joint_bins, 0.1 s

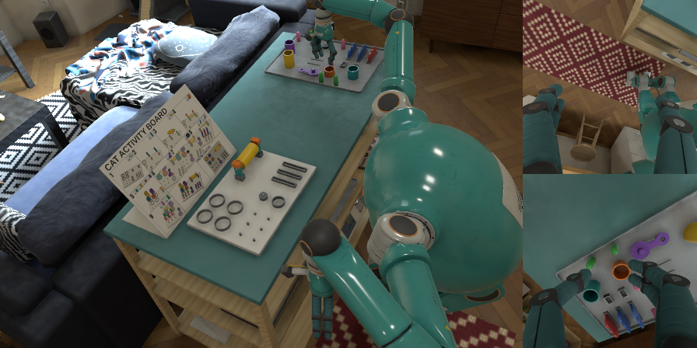R joints 102 124 -79 73 111 -91 21, 343 -691 917, 1 1 -100, 68 -73 0, 52, tips 0 -35 146, 12 34 146, -12 34 147. L joints 136 132 -62 136 -48 114 -47, 241 378 1007, 0 0 -100, 0 -100 0, 126, tips 0 75 145, 12 -74 147, -12 -74 147. Torso joints 331. Base. Camera 161 848 1923, 23 -65 -72, -97 -18 -14

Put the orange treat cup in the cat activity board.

126 127 120 124 132 136 124 105 128 128 128 128 128 128 128 128 128 128 128 128 128 128 128 128 255 128 128 128 128 128 128 128 128 128 128 128 128 128
